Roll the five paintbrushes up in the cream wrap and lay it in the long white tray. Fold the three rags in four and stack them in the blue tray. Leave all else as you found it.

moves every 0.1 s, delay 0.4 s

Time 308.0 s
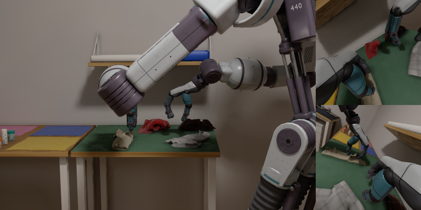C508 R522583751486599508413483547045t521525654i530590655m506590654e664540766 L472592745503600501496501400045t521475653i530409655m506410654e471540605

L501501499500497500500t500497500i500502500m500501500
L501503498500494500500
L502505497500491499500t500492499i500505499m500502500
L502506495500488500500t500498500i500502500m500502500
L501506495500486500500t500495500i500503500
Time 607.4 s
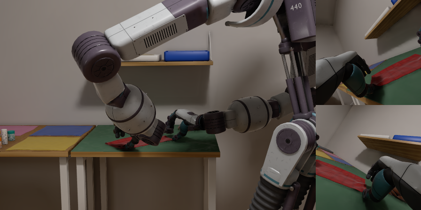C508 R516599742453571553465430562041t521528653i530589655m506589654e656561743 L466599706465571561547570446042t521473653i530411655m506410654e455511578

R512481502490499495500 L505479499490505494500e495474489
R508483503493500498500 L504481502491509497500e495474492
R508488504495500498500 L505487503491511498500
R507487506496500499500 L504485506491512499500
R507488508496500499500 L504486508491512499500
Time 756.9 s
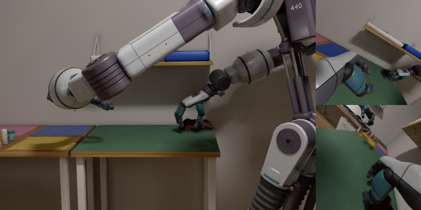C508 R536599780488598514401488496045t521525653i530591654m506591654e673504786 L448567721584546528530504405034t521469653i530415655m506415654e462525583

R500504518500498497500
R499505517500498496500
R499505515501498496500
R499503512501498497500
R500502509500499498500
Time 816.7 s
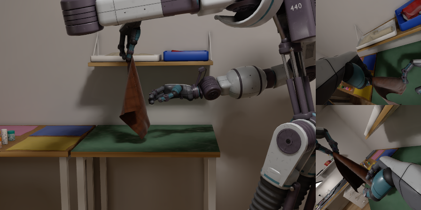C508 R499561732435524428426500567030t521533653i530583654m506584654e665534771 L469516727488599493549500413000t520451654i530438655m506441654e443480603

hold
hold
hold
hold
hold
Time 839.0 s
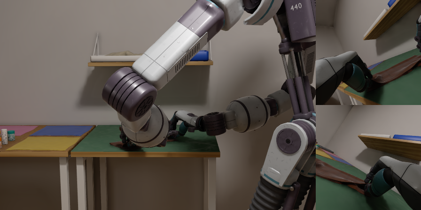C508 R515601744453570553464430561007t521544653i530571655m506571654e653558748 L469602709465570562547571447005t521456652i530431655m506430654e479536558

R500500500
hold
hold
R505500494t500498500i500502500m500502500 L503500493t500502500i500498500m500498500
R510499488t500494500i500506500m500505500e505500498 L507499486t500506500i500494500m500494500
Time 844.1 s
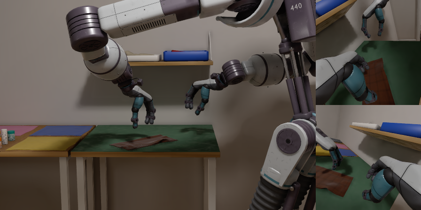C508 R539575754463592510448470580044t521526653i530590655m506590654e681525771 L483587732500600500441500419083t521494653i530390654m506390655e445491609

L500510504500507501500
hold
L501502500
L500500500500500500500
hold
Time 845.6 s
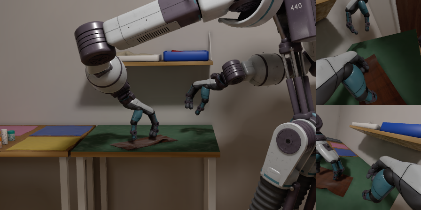C508 R539575754463592510448470580044t521526653i530590655m506590654e681525771 L484601736500600500422500437083t521494653i530390654m506390655e450502620

hold
L499502500
L499503500
L500504500
L500504500
L500504500
L501503500
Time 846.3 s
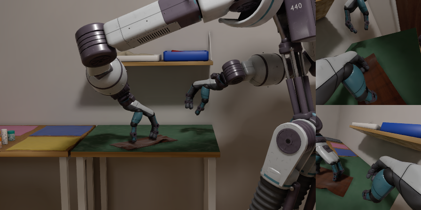C508 R539575754463592510448470580044t521526653i530590655m506590654e681525771 L484603736500600500422500437083t521494653i530390654m506390655e450503620

L501503500
L500505500
L500505500m500499500
hold
hold
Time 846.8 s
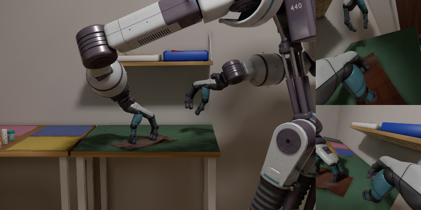C508 R539575754463592510448470580044t521526653i530590655m506590654e681525771 L484605736500600500422500437083t521494653i530390654m506390655e451505620

Lt500497500i500503500m500501500
L500504499t500494500i500506500m500505500
hold
Lt500494500i500506500
Lt500494500i500506500m500505500
L500503500t500494500i500506500
Lt500494500i500506500m500505500
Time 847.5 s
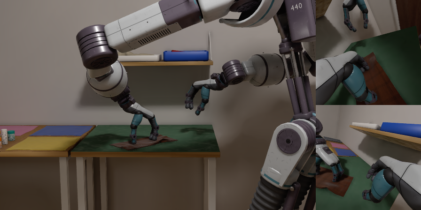C508 R539575753463592510448470580044t521526653i530590655m506590654e681525771 L484605736500600500422500437082t521494653i530392654m506391654e451505621

Lt501494500i500505500m500504500
L500504499t501494500i500505500m500504500
Lt500494500i500505500m500504500
Lt500494500i500505500m500504500
Li500505500m500504500
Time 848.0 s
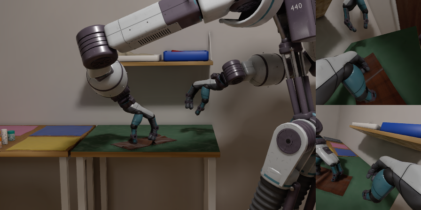C508 R539575754463592510448470580044t521526653i530590655m506590654e681525771 L484605736500600500422500437070t521489653i530399654m506398654e451505621

Lt501495500m500504500
Lt501495500i500505500m500504500
Lm500504500
Lt500495500i500504500m500504500
Li500504500m500504500
Lt500495500i500504500m500504500
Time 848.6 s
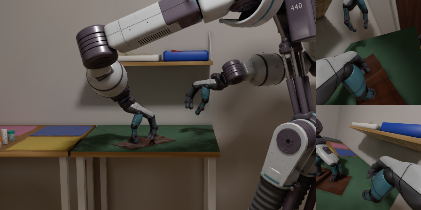C508 R539575754463592510448470580044t521526653i530590655m506590654e681525771 L484605736500600500422500437057t521483653i530405654m506406654e451505621

Lt500495500i500504500m500504500
Li500504500m500504500
L499504499t501495500i500504500m500504500
Li500504500m500504500
Lt500495500i500504500m500504500
Lt500495500i500504500m500504500
Li500505500m500504500
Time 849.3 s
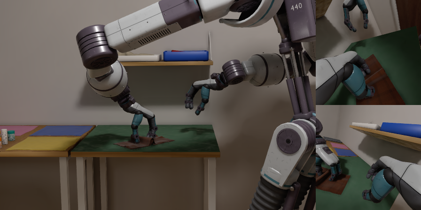C508 R539575754463592510448470580044t521526653i530590655m506590654e681525771 L484605736500600500422500437044t521477653i530411654m506414654e451505621

Lt500495500m500504500
Lt500495500i500505500m500504500
Li500505500m500504500
Lt501495500i500505500m500504500
Lt501495500i500505500m500504500
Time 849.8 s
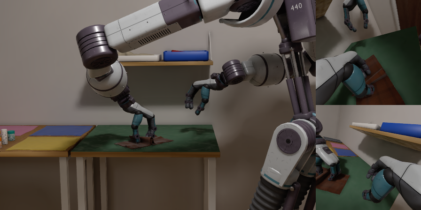C508 R539575754463592510448470580044t521526653i530590655m506590654e681525771 L484605736500600500422500437034t521473653i530416655m506420654e451505620

Lt501495500i500505500m500504500
L500504499t500495500i500505500m500504501
Lt500495500i500506500m500504501
Lt500495500i500506500m500504500
Lt500494500i500506500m500506500
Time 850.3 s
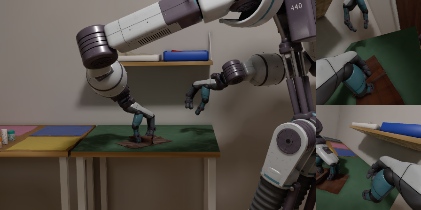C508 R539575754463592510448470580044t521526653i530590655m506590654e681525771 L484605736500600500422500437023t521468653i529421655m506426654e451505620

Lt500494500i500507500m500506500
Lt500494500i500507500m500505500
L500505499t500494500i500507500m500505500
Lt500494500i500508499
Lt500494500i500503499
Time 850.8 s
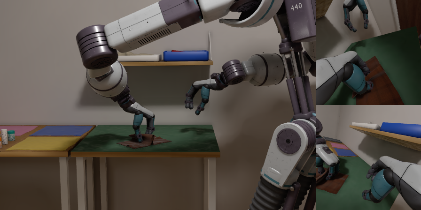C508 R539575754463592510448470580044t521526653i530590655m506590654e681525771 L484605736500600500422501437009t521461653i529429655m506433655e451505620

Lt500495499i500506498m500502499
L499504499t501487496i500511496m500505497
Lt502481493i499516494m500507496
L500504499t502479493i499516494m500508496
hold
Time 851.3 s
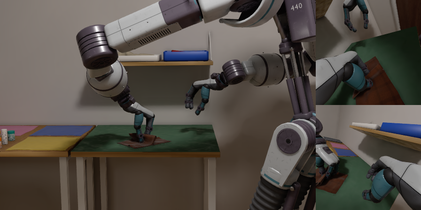C508 R539575754462592510448470580044t521526653i530590655m506590654e681525771 L484605736500600500422500437000t521456654i530434656m506437656e451505620

hold
hold
L500505500
hold
hold
L500504499
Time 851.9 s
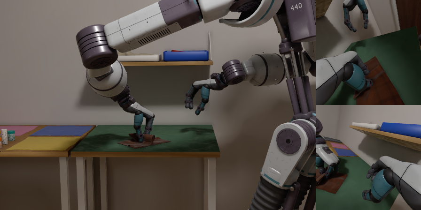C508 R539575754462592510448470580044t521526653i530590655m506590654e681525771 L484605736500600500422500437000t521456654i530437655m505440654e451505620

hold
hold
hold
hold
hold
L500505499
hold
hold
hold
L500504499
hold
hold
hold
hold
L500505499
hold
hold
hold
hold
L500504499
hold
hold
hold
hold
L501505499
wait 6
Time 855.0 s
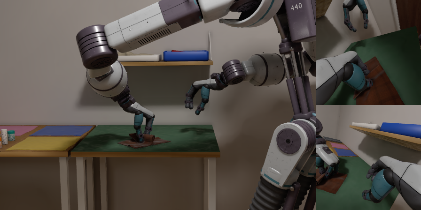C508 R539575754463592510448470580044t521526653i530590655m506590654e681525771 L484605736500600500422500437000t521456654i530437655m505440654e451505620

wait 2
L500502499
L500498499
L500493500500501500500
L500488500
L500486500
L500485500
L500485500
L500485499e496489499
L501487499
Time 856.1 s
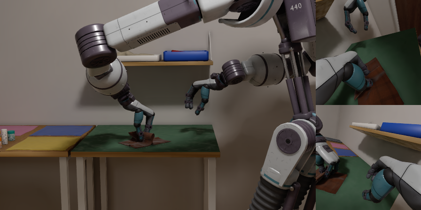C508 R539575754463592510448470580044t521526653i530590655m506590654e681525771 L484602736500600500422500438000t521455654i530437655m505440654e450503620

L501487500
L501490500
L500492500
hold
L500499500499500500500
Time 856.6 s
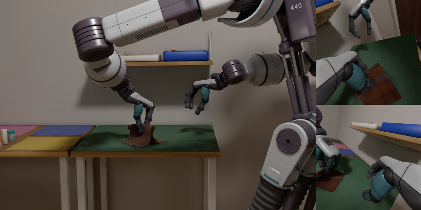C508 R539575754462592510448470580044t521526653i530590655m506590654e681525771 L484593736500600500422500438000t521455654i530437655m505440654e448498618

hold
hold
hold
L500496500
L500491500500498500500
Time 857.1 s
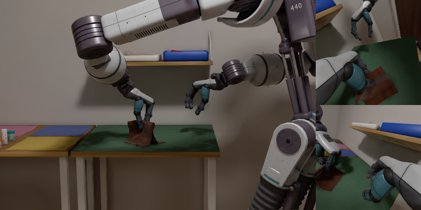C508 R539575754463592510448470580044t521526653i530590655m506590654e681525771 L484590735500600500422500438000t521455654i530437655m505440654e448497618

L500485500500497500500
L500482499500496500500
L500480500501496499500
L500480500501495499500e496487494
L500480500500495500500
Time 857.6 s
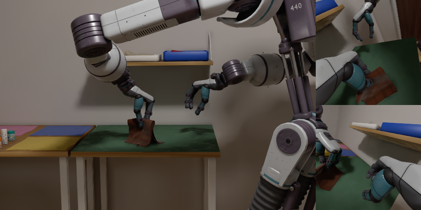C508 R539575754462592510448470580044t521526653i530590655m506590654e681525771 L484587736500600499423499436000t521455654i530437655m505440654e447496618

L500480500500495500500
L501481501500492499500
L500482501500489500500
L500482500500487500500
L501482500500486500500
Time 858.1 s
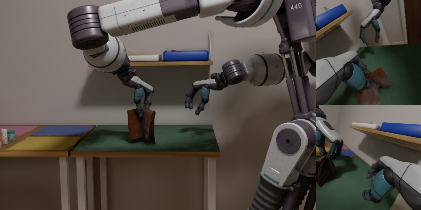C508 R539575754462592510448470580044t521526653i530590655m506590654e681525771 L484576736500600500429500430000t521455654i530437655m505440654e445489614

L501483500500486500500e497484493
L501483501500486500500
L501484502500487500500
L501485501500487499500
L500485501500487500500
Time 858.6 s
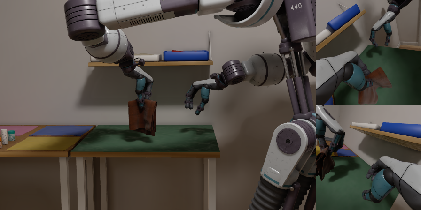C508 R539575754463592510448470580044t521526653i530590655m506590654e681525771 L484566736500600500447500415000t521455654i530437655m505440654e443483610

L501486501500488500500
L501490501500490500500
L500494501500493500500
L500497501501496500500
L500499500
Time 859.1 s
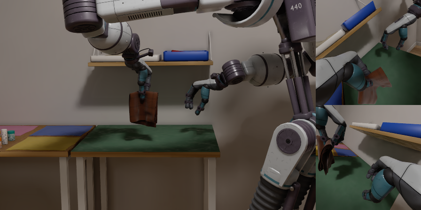C508 R539575754463592510448470580044t521526653i530590655m506590654e681525771 L484557737500600500469500405000t521455654i530437655m505440654e442477607

hold
hold
hold
hold
hold
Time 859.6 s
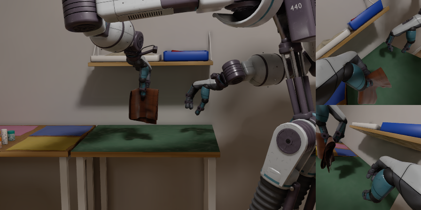C508 R539575754463592510448470580044t521526653i530590655m506590654e681525771 L485555737500600501479501402000t521455654i530437655m505440654e442477605

hold
hold
hold
hold
hold
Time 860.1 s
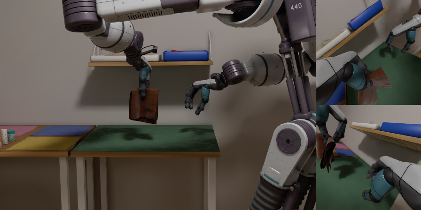C508 R539575754463592510448470580044t521526653i530590655m506590654e681525771 L485555737500600501478501402000t521455654i530437655m505440654e442477605

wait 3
L501493500500499500500e499493501
L502485500501498500500
L503476500502497500500
L504471499502497500500
L505467500502496500500
L507466501503495499500
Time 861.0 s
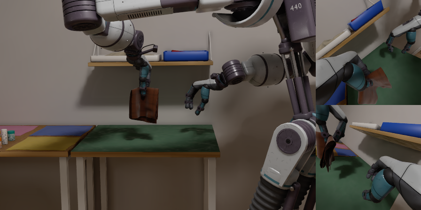C508 R539575754463592510448470580044t521526653i530590655m506590654e681525771 L485553737500600501479501402000t521455654i530437655m505440654e442476605

L507467501503495499500e500487496
L508468501503496500500e500486497
L509467502503497500500e499488499
L510470502502497499500e499490501
L511470503502497499500e499489503
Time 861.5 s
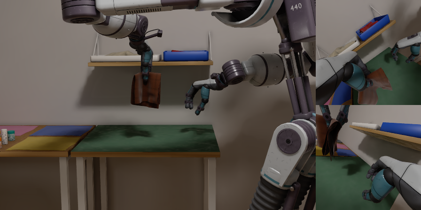C508 R539575754463592510448470580044t521526653i530590655m506590654e681525771 L488536737501600506487506401000t521455654i530437655m505440654e442471602

L512467505502498500500
L515471506501499500500
L516470507501499500500
L517470509501498499500
L519470510501498499500e501485517
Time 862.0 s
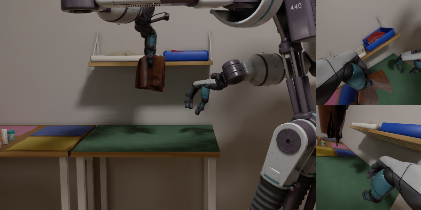C508 R539575754462592510448470580044t521526653i530590655m506590654e681525771 L493519739501599511493511401000t521455654i530437655m505440654e441464602

L519471511502499500500e502484519
L520472513502499500500e502484520
L519476513501498500500
L519475514502498500500
L519478514
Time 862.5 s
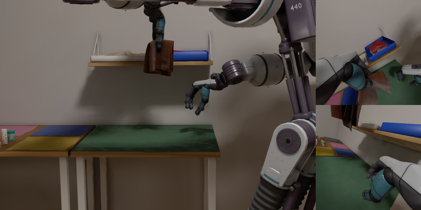C508 R539575754462592510448470580044t521526653i530590655m506590654e681525771 L502502743501599513496514401000t521455654i530437655m505440654e442457609

L519479515
L520477518500499500500
L521478520e508481531
L522479522499499500500e510480533
L522480524e511482534
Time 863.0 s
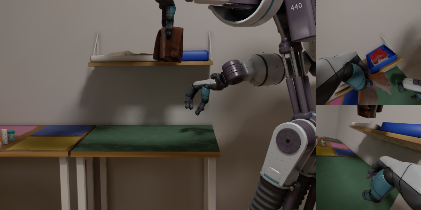C508 R539575754463592510448470580044t521526653i530590655m506590654e681525771 L513489751501599516499516401000t521455654i530437655m505440654e443450621

L520482526499500500500
L517486527
L513489529499499500500
L510495529498499500500
L507500531497500500500e514494530
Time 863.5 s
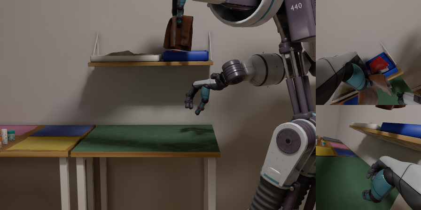C508 R539575754463592510448470580044t521526653i530590655m506590654e681525771 L525477762501599515500515401000t521455654i530437655m505440654e448440638

L505502532496500500500e515494529
L503505533496500500500
L502506532496500500500
L501508526497500500500
L501506519498500501500
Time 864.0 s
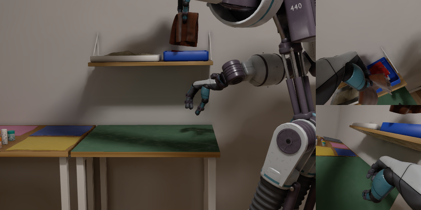C508 R539575754463592510448470580044t521526653i530590655m506590654e681525771 L531474778501600509501509400000t521455654i530437655m505440654e456436656

L500504509
hold
hold
hold
hold
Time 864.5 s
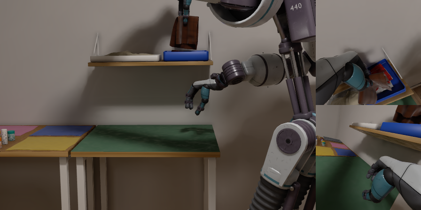C508 R539575754463592510448470580044t521526653i530590655m506590654e681525771 L532477792500600502501502400000t521455654i530437655m505440654e464436670

hold
hold
hold
hold
hold
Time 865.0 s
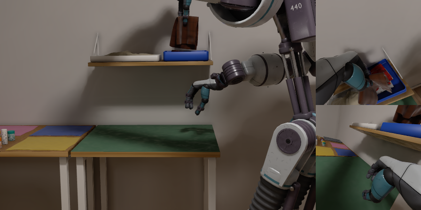C508 R539575754463592510448470580044t521526653i530590655m506590654e681525771 L532478792500600503501503400000t521455654i530437655m505440654e464436670

hold
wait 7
L501503501499500500500
L502506501497500500500
L502510503496500500500
L502512505496500500500
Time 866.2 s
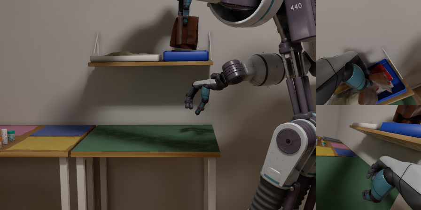C508 R539575754463592510448470580044t521526653i530590655m506590654e681525771 L532478792500600503501503400000t521455654i530437655m505440654e464436670

L502514506495499500500
L502514506495499500500e508500511
L501513508496500500500
L500512510497500500500
L501512511497500500500
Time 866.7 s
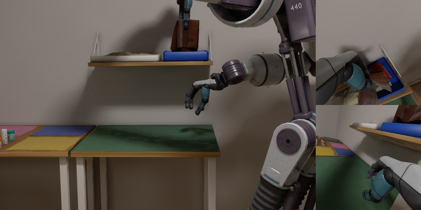C508 R539575754463592510448470580044t521526653i530590655m506590654e681525771 L533482793500600497501497400000t521455654i530437655m505440654e466438673

L501512512497500500500
L500512512497500501500
L500512512497500501500
L500511511497500500500
L501511511497500500500
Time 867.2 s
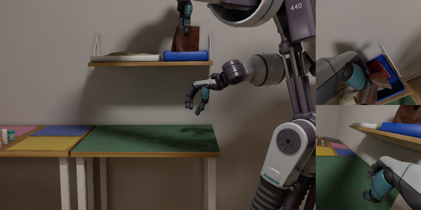C508 R539575754463592510448470580044t521526653i530590655m506590654e681525771 L534489798500599489501489401000t521455654i530437655m505441654e471439680

L500510511498500500500
L500510511498500500500
L500508509
L501505506499500501500
L500502503
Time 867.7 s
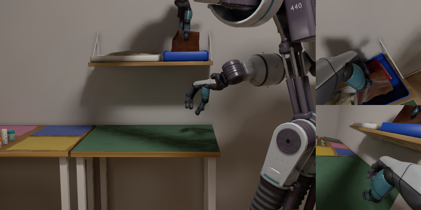C508 R539575754463592510448470580044t521526653i530590655m506590654e681525771 L534495804500599483501483401000t521455654i530437655m505441654e476443687

L500500500500500500500
hold
L499500500
hold
hold
